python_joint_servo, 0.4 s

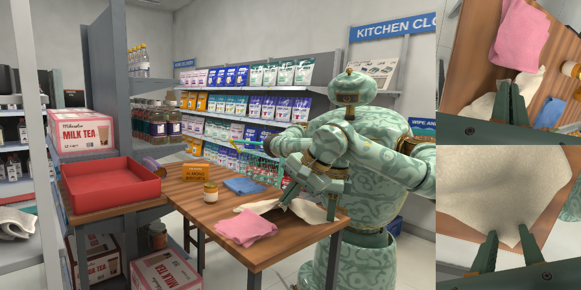R joints 109 -14 -79 74 -140 125 103, 495 143 13, 1 0 -100, -87 -50 0, 31. L joints 106 31 -62 79 127 -104 -93, 672 112 93, 14 -49 -86, 10 -86 51, 2. Torso joints 107. Base. Camera 1204 545 374, -57 -80 -20, -82 58 2
right.servo_j([1.909, -0.244, -1.379, 1.287, -2.448, 2.188, 1.796])
right.gripper.move(0.031)
left.servo_j([1.851, 0.548, -1.089, 1.387, 2.217, -1.808, -1.615])
left.gripper.move(0.002)
torso.move(0.107)
base.move(0.000, 0.000, 0.000)

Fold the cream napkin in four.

right.servo_j([1.902, -0.244, -1.382, 1.286, -2.450, 2.183, 1.797])
right.gripper.move(0.026)
left.servo_j([1.852, 0.547, -1.089, 1.384, 2.217, -1.809, -1.616])
left.gripper.move(0.000)
